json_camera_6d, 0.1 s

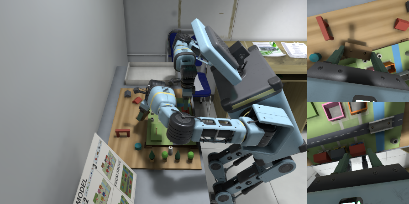R 176 12 1393, 0 80 60, 4 -60 80, 56. L -52 62 1340, -32 63 71, 49 -53 69, 79. Base. Camera 952, -1 -80 -60
{"right": {"position": [0.176, 0.012, 1.393], "rotation": [-0.999, -0.023, 0.028, 0.036, -0.600, 0.799], "gripper": 0.056}, "left": {"position": [-0.052, 0.062, 1.340], "rotation": [-0.808, -0.572, 0.139, 0.491, -0.525, 0.695], "gripper": 0.079}, "base": [0.000, 0.000, 0.000]}

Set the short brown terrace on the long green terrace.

{"right": {"position": [0.155, 0.004, 1.404], "rotation": [-0.992, -0.091, 0.091, 0.127, -0.597, 0.792], "gripper": 0.056}, "left": {"position": [-0.013, 0.089, 1.306], "rotation": [-0.904, -0.426, -0.040, 0.240, -0.581, 0.778], "gripper": 0.074}, "base": [0.000, 0.000, 0.000]}
